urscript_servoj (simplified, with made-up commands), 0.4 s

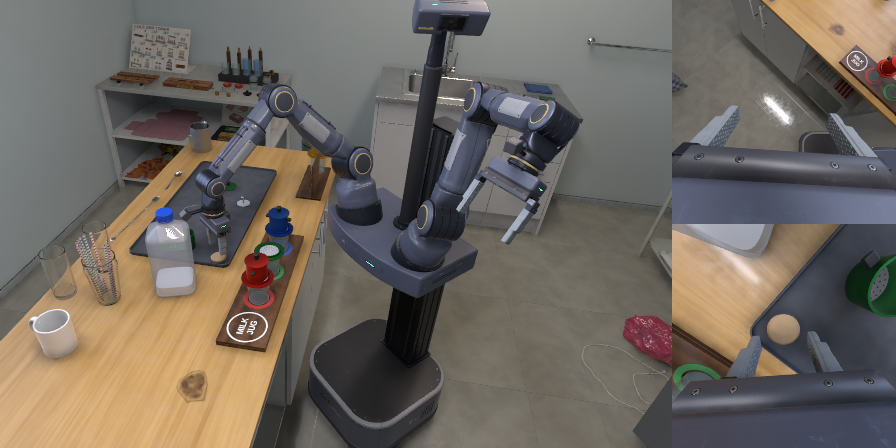R joints 1 44 -7 84 -19 52 4, 539 -258 57, 0 0 -100, 5 -100 0, 57. L joints 58 -22 3 81 20 88 -61, 274 458 470, 56 -4 -83, -8 -100 0, 110. Torso joints 577. Base. Camera 1010 888 992, -52 -63 -57, -80 60 6
right: servoj([0.0096, 0.7702, -0.1217, 1.4707, -0.3389, 0.9004, 0.0682])
right: rq_move(122)
left: servoj([1.0093, -0.3868, 0.0498, 1.4173, 0.3406, 1.5296, -1.0591])
left: rq_move(0)
set_torso([0.577])
set_base([0.000, 0.000, 0.0000])

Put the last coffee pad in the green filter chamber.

right: servoj([0.0066, 0.7741, -0.1232, 1.4720, -0.3401, 0.8948, 0.0733])
set_base([0.000, 0.000, -0.0001])
